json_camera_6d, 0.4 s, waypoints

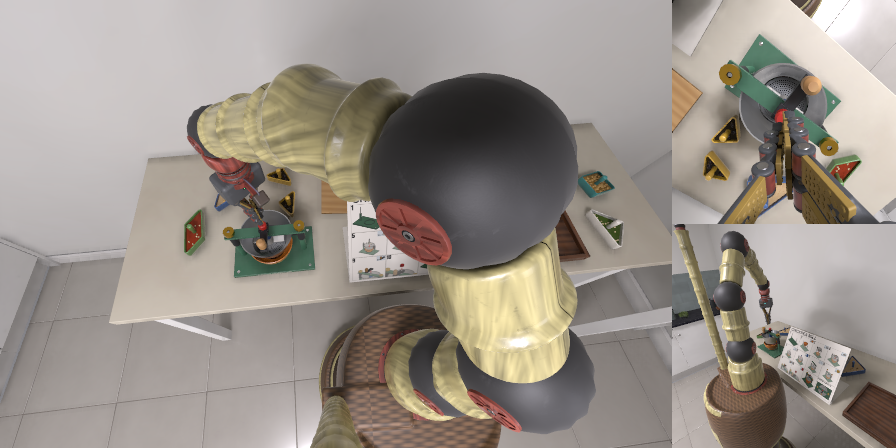R -196 -22 713, -1 45 89, -69 64 -33, 0. Camera 873, 0 -46 -89
{"arm": {"position": [-0.196, -0.022, 0.713], "rotation": [0.724, 0.616, -0.310, -0.690, 0.643, -0.333], "gripper": 0.000}}

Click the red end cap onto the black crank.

{"arm": {"position": [-0.182, -0.039, 0.653], "rotation": [0.724, 0.616, -0.311, -0.690, 0.643, -0.333], "gripper": 0.040}}
